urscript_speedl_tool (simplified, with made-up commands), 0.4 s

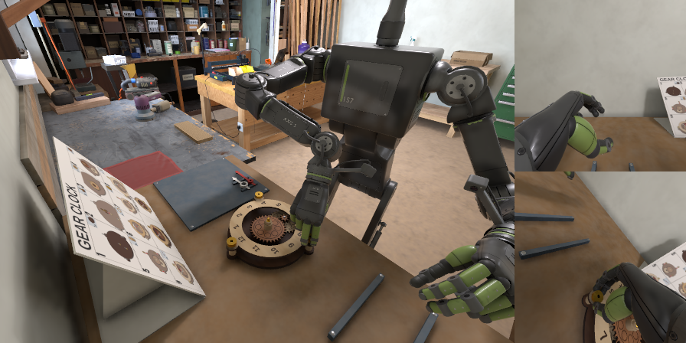R 141 456 411, 0 100 0, -41 0 -91, 16, tips 11 31 124, 24 61 125, 6 62 126, -10 43 56, -22 42 51. L 255 333 201, -81 58 -7, 35 58 74, 50, tips 15 -15 124, 23 -79 126, 6 -79 125, -10 -41 66, -21 -39 59. Base. Camera 1362, 1 54 84, 100 -2 0

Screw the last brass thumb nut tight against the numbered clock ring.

right: speedl(in_tool([0.000, 0.001, 0.000, 0.00, 0.00, -0.09]), a=5)
right: rq_move(254)
right: set_thumb([0.003, 0.002, -0.002])
right: set_index([-0.002, -0.004, 0.000])
right: set_middle([0.000, 0.000, 0.000])
right: set_ring([0.000, 0.000, 0.000])
right: set_little([0.000, 0.000, 0.000])
left: speedl(in_tool([0.000, 0.000, 0.000, 0.00, 0.00, 0.00]), a=5)
left: rq_move(123)
left: set_thumb([0.000, 0.000, 0.000])
left: set_index([0.000, 0.000, 0.000])
left: set_middle([0.000, 0.000, 0.000])
left: set_ring([0.000, 0.000, 0.000])
left: set_little([0.000, 0.000, 0.000])
set_base([0.000, 0.000, 0.000])
